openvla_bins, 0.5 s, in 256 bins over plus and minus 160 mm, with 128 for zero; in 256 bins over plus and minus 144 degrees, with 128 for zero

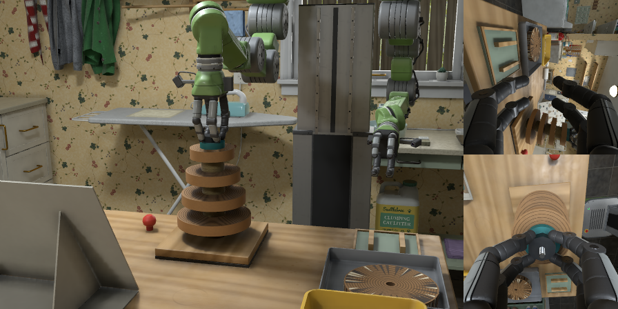R -46 -44 1284, 2 97 23, 31 -23 92, 16, tips 19 -14 146, 18 18 145, -18 19 146, -18 -16 145. L 382 22 1418, -31 49 -81, -10 -87 -49, 32, tips 18 24 146, 18 -24 146, -18 -24 147, -18 25 147. Base. Camera 1391, -2 -97 -24

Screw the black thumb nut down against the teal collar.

128 128 128 129 184 141 3 128 128 128 128 128 128 128 128 128 128 128 128 128 128 128 128 128 128 64 128 128 128 128 128 128 128 128 128 128 128 128 128 128 128
